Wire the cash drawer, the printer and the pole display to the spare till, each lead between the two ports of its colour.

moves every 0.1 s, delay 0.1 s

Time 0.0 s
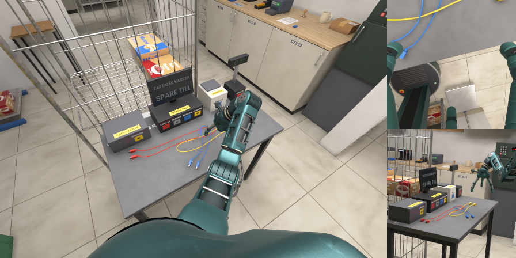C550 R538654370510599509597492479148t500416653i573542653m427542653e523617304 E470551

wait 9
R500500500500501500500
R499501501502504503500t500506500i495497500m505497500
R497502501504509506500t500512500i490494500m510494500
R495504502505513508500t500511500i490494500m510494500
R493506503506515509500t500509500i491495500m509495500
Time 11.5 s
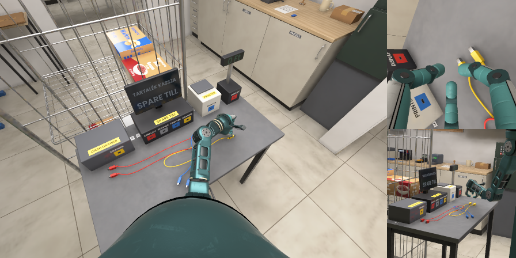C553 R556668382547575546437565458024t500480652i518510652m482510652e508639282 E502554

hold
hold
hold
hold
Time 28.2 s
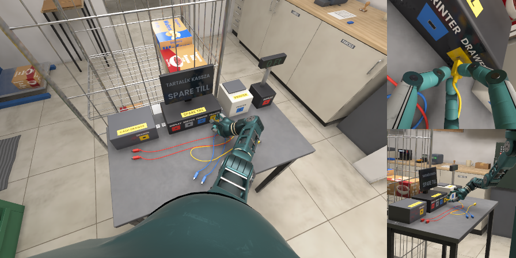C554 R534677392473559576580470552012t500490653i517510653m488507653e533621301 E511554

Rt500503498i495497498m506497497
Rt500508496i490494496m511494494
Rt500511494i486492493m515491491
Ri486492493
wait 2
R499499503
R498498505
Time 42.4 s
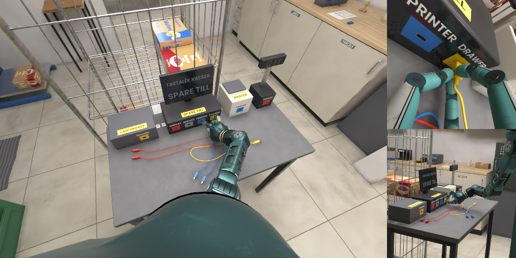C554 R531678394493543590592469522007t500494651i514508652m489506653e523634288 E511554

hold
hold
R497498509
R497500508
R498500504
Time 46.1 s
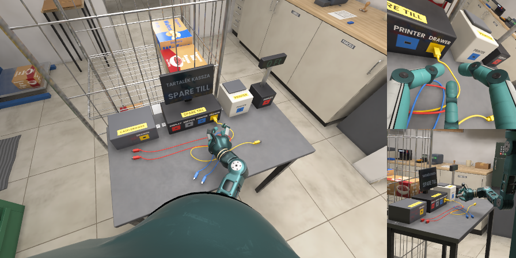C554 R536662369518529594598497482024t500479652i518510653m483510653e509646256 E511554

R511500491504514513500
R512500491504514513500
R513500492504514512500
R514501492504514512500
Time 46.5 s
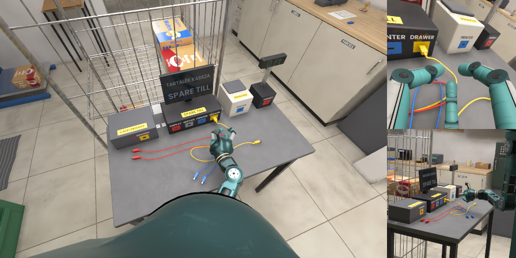C554 R541663365532529590591517462024t500479652i518510653m483510653e506647250 E511554

R514501492504514513500
R515501493504513513500
R515502494504513513500
R516502495504513513500
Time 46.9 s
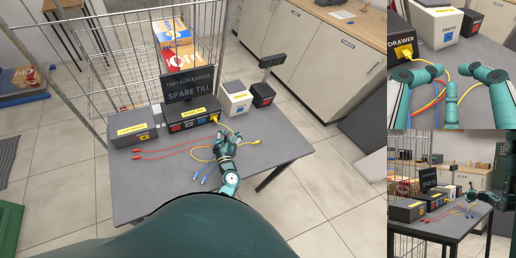C554 R548663362543531585577536447024t500479652i518510653m483510653e504647247 E511554

R516503495504513513500
R516503496504513514500
R516503497503513514500
R517502498503513513500
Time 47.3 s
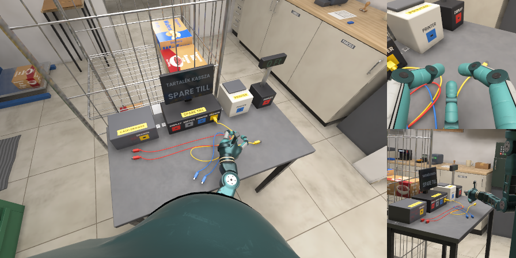C554 R555665360552536577557553437024t500479652i518510653m483510653e503647246 E511554

R517503499504513513500
R516504500504513514500
R516504501504513514500
R516504501504513514500
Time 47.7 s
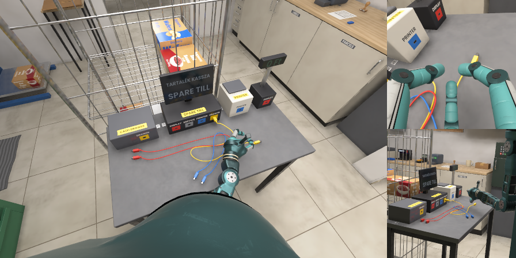C554 R562666359558543569532566432024t500479652i518510653m483510653e504647248 E511554

R515504502503512514500
R514504502503511514500
R511503502502509511500
R507502502502507507500
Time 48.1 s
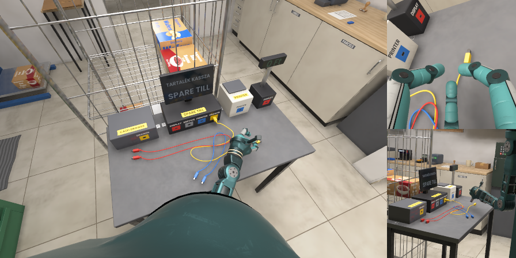C554 R568668360559552561506573432024t500479652i518510653m483510653e506647252 E511554

R505501501502505505500
R505501501502505504500
R505502501502505504500
R506503502503506506500
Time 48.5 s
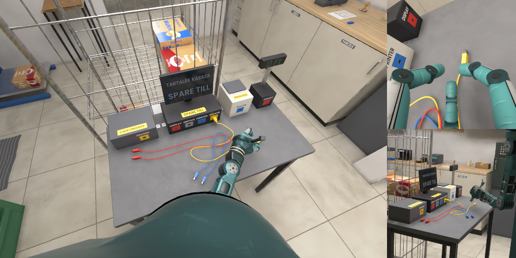C554 R571669360560556558495575434024t500479652i518510653m483510653e507646255 E511554

R509504503504509510500
R511505504505512513500
R511505504505513514500
R510505504505512514500
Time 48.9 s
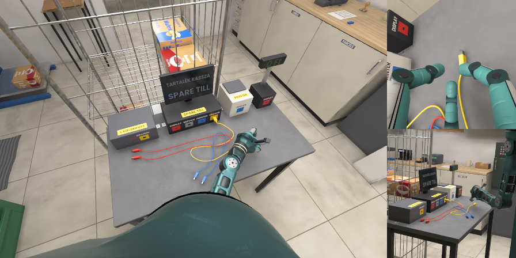C554 R575671361558561553474576441024t500479652i518510653m483510653e509646259 E511554

R509506503504512514500
R508505503504513514500
R506506503504513514500
R505506502503511512500
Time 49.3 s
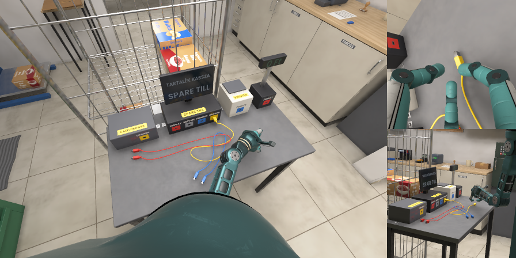C554 R578674362554569548449572453024t500479652i518510653m483510653e512645265 E511554

R504507502501508510500
R503505501500506507500
hold
hold
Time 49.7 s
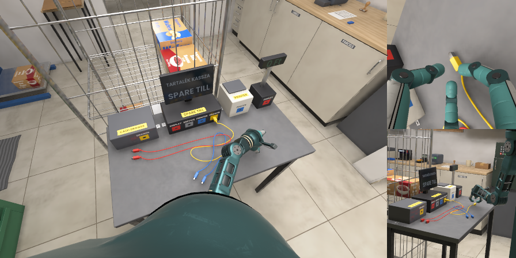C554 R580676363550575543435565461024t500479652i518510653m483510653e514643270 E511554

hold
R504505506500496500500
R508509511501493500500
R507512509
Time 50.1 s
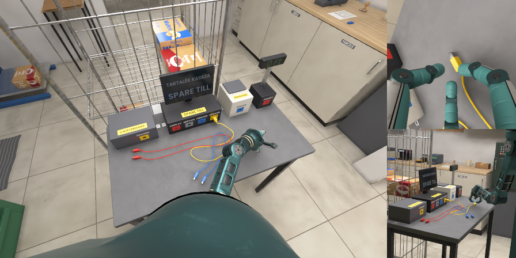C554 R581678365548575545436565459024t500479652i518510653m483510653e514643271 E511554

R502512504
R500512500
R499510499t500502500i497498500m503498500
R500507499t500504500i495497500m505497500
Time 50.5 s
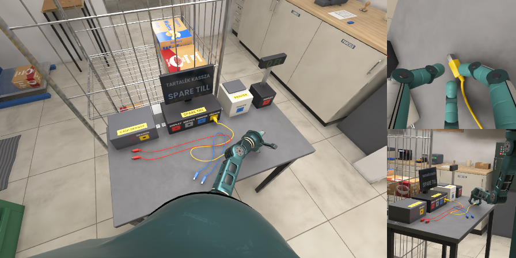C554 R582683366547575547438566458024t500479652i518510653m483510653e516642272 E511554

R500504500t500504500
Rt500504501i495497500m505497500
R500501500t500504501i495497500m505497500
R500501500t500505500i499500499m501500499
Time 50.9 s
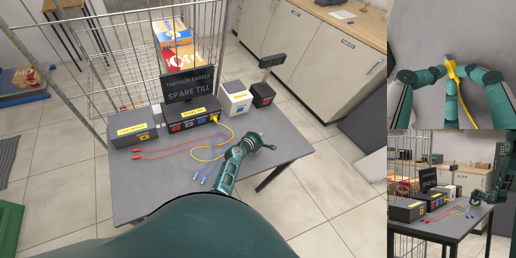C554 R582684366547575547438566458014t500484653i513508653m487507653e516642273 E511554

Rt500506499i500500499m500500499
Rt500506500
Rt500502499i495497498m505497498
R500502500t500505497i490494496m510494496
R500501500
R500497500
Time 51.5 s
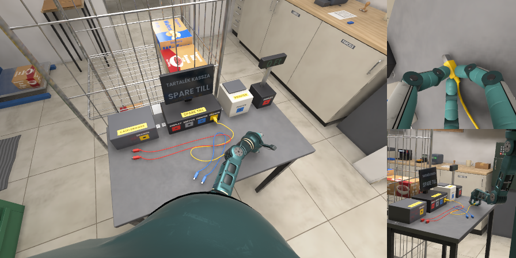C554 R582684366547575547438566458009t500489653i512507653m488507653e516642273 E511554

R500492500t500505497m509495495
R501483500t500505497i490494494m510494494
R500478500t500504498
R500484500
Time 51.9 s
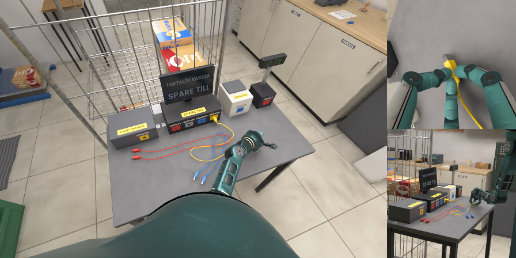C554 R582681366547575547438566458006t500492650i512507653m489506653e515642272 E511554

R500494500
R500499500t500501500i492495496m508496496
R500499500500500499500
R500500500
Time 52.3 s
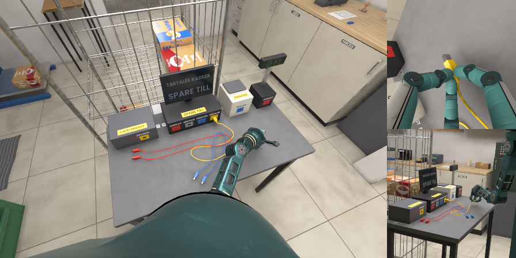C554 R582677366547575547437566458004t500493650i511507653m490506652e516642272 E511554

hold
hold
R495494499498497497500
R489488498497493493500
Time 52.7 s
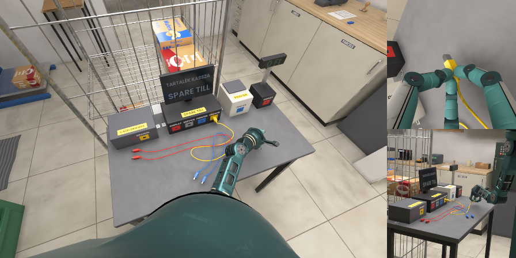C554 R582677366548575547438566458004t500493650i511507653m490506653e515642272 E511554

R483483497496490489500
R477480497495488487500
R471477495494488486500
R466474494494488485500
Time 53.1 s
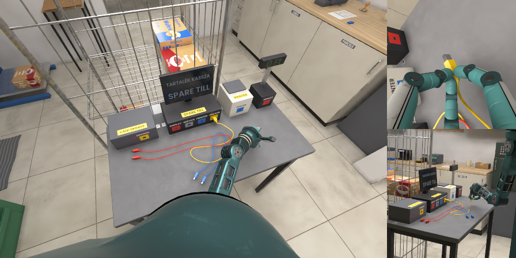C554 R575670365552570549454571446004t500493650i511507653m490506653e512644267 E511554

R462473494494487485500
R458472493495487486500
R454473492495488486500
R452475492494488486500
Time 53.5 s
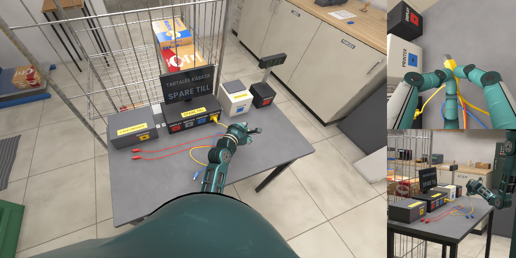C554 R559658363557563553481573434004t500493650i511507653m490506653e507646257 E511554

R450478493494488486500
R448481492495488487500
R447485492495488487500
R447488492495488487500
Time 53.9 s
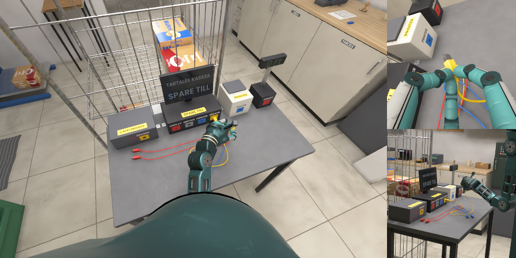C554 R538648360559556558507568427004t500493650i511507653m490506653e504647250 E511554

R446493492495489488500
R445497492494489488500
R445503493494488487500
R445507493495488487500
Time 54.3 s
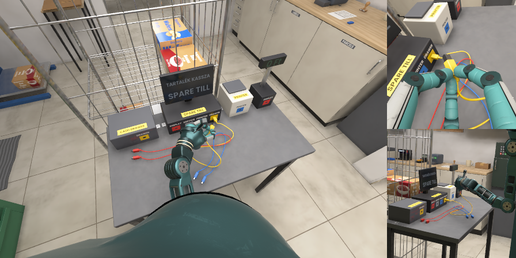C554 R515645356559549564532559425004t500493650i511507653m490506653e504647246 E511554

R446512493495489488500
R446515494495489488500
R448519494494489487500
R449522494494488487500
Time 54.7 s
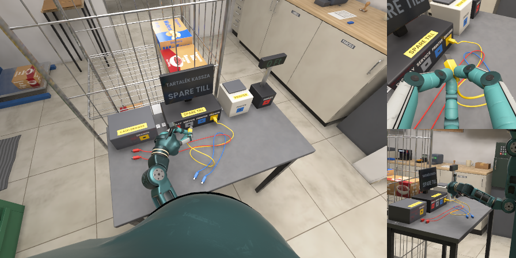C554 R492649354557543570554545429004t500493650i511507653m490506653e504647247 E511554

R450525495494488488500
R452527495494488488500
R454529496494488487500
R456529497494487486500
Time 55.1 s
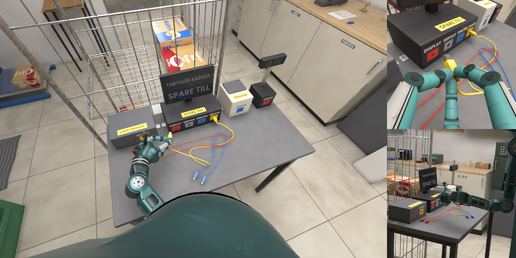C554 R470659352553539576572527436004t500493650i511507653m489506653e500647251 E511554

R460528498494487486500
R464526499494487487500
R469523500494487487500
R475519501494488487500
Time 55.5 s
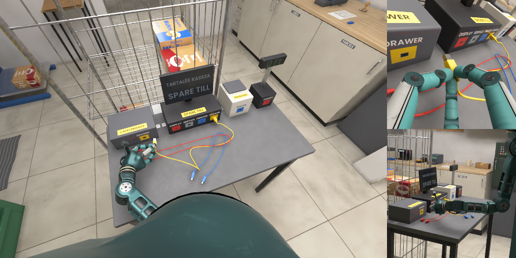C554 R453671351546535582586505450004t500493650i511507653m489506653e494646255 E511554

R481514503495490489500
R487509505496492492500
R493505504
hold
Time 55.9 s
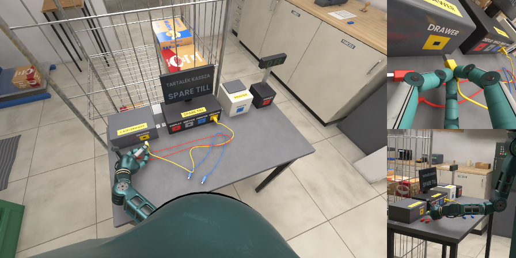C554 R444677352539533586592487463004t500493650i511507653m489506653e490645258 E511554

hold
hold
R497499507500501500500
R494499513501503500500
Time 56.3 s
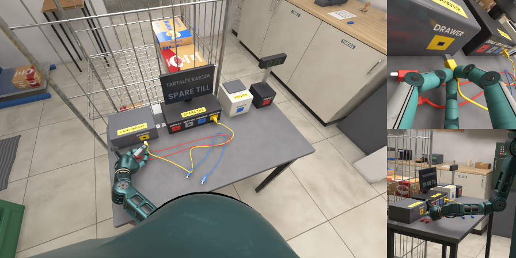C554 R443677353538534586592486464004t500493650i511507653m489506653e490645258 E511554

R493499514
R495501510
R498500506
R500500503
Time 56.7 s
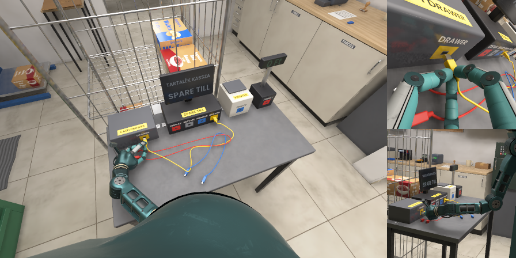C554 R441677357541533585591486461004t500493650i511507653m489506653e485643262 E511554

R500500502
R500501502
R500501502
R501501502
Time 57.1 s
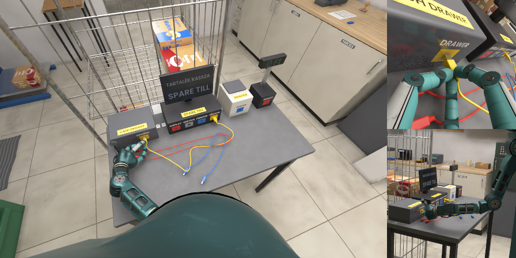C554 R441677359541533585591487462004t500493650i511506653m489506653e484643263 E511554

R500500503
R499499505
hold
hold
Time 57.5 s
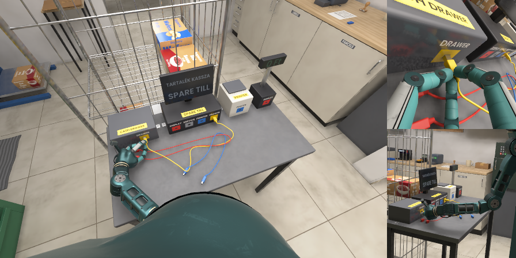C554 R441678360541533585591487461004t500494650i511506653m489506653e484643264 E511554

hold
R498499505500500500500
R497498507499500499500
R497497508498500499500
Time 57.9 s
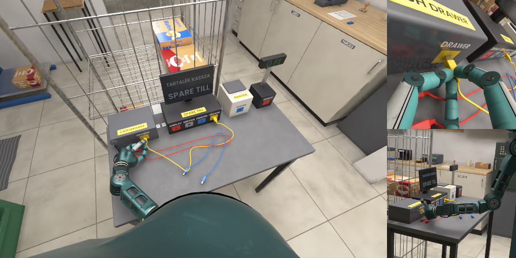C554 R441677360541533585591486461004t500494650i511506653m489506653e484643264 E511554

R498498507
R499501507503500501500
R498505507506500502500
R498505507506499502500
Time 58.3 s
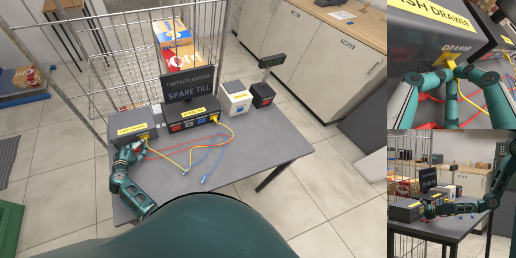C554 R440678362542532585591486460004t500494650i511506652m488507653e483642266 E511554

R498502508
R498497508497499500500
R498493509492500498500
R497493509493499498500
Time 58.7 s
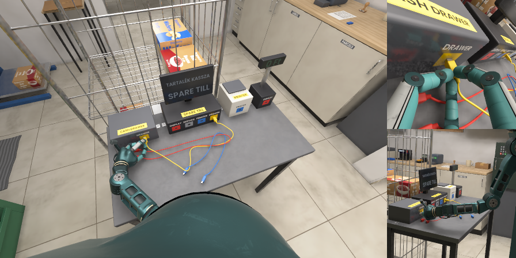C554 R440678362542533585591487461005t500494650i510506652m488507653e482642266 E511554

R498495509498499499500
R499501509505500501500m512493495
R498506508509500503500t500501499i493496496m514492494
R498506508508499503500t500499500i495497497m512493495
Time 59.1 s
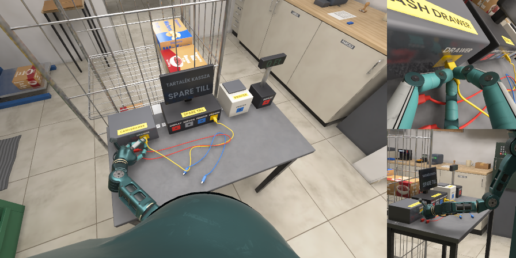C554 R440678363542533584591486460005t500494650i509505652m486508653e482642267 E511554

Rt500501500i493496496m513493494
R499499509498499500500t500501500i491495496m514492494
R498495508494499499500t500502499i489494495m515491493
Rt500502499i488493494m516490492
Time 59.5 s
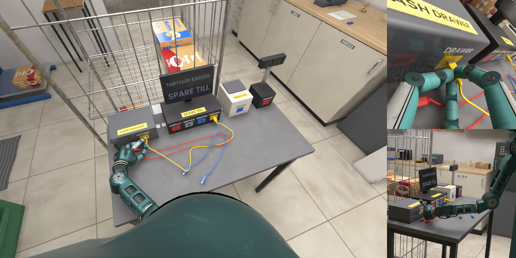C554 R440678363541531585591488460006t500495649i511507652m486508654e481642267 E511554

Rt500503499i487492493m517490491
R500500502501500500500t500504498i486492492m518490490
Ri485491491m519489489
Rt500505497i484491490m520489488
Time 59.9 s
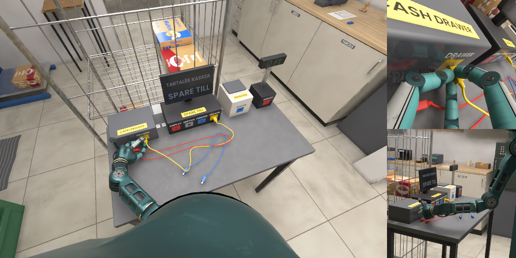C554 R439677364541532585591486461005t500496649i511506652m487508654e481641267 E511554

Rt500506496i483490489m521488487
Rt500504497i487492492m516491491
R501500501500499500500t500501500i495497498m506497498
R501500500500498500500t500499501i501500500m499500500
R502500497500494499500t500498501i501501500m499501500
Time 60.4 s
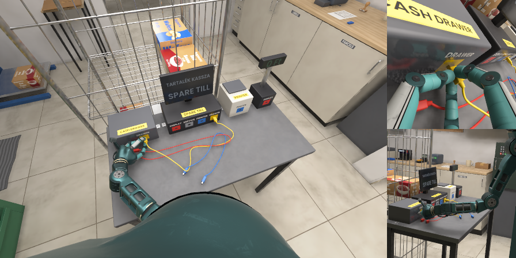C554 R440677363541532586591486462005t500497649i511506653m486508654e482642266 E511554

R504501495500490497500t500497500i502501499m499501499
R505502494501487497500t500496500i502501499m498501499
R505501493501487497500t500493501i504502500m497502499
R505501493501487497500t500492502i504502500m498501499
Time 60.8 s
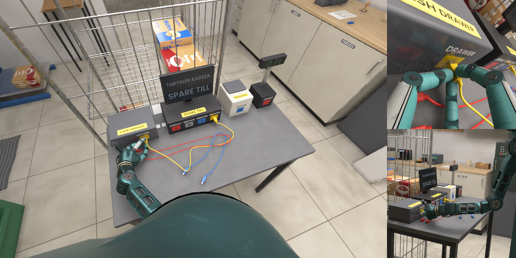C554 R440678361528530591596483476011t500493649i514508652m484509654e488644262 E511554

R503501495501488497500t500492502i502501500m500500499
R502501497501492498500t500494502m501499499
hold
Ri499500500m502499499
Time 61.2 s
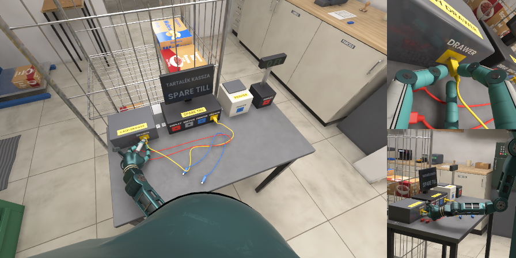C554 R441678360516529594597480489019t500484652i516509652m483510653e494646257 E511554

Rt500501501i498499501m503498500
Rt500504500i496498500m504497500
Rt500505500i496498500
Rt500505500i495497500m505497500
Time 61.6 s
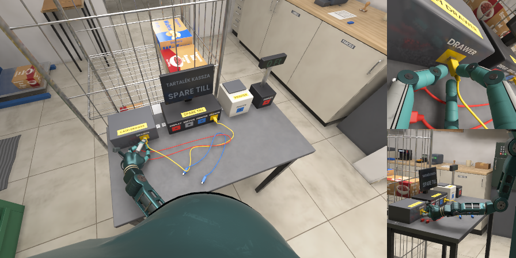C554 R441678360516529594597480489015t500485652i514508653m486508653e495646257 E511554

Rt500504500i500500499m505497499
Rt500505500i500500499m506497499
Rt500505500m506496499
Rt500505500
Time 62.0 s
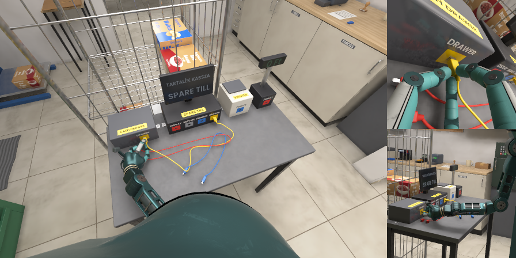C554 R441678360516529594597480489008t500491652i515508653m490506653e495646257 E511554

Rt500505500m501499499
Rt500502500m502499499
Rt500506496i491495496m510494494
Rt500506496m511494495
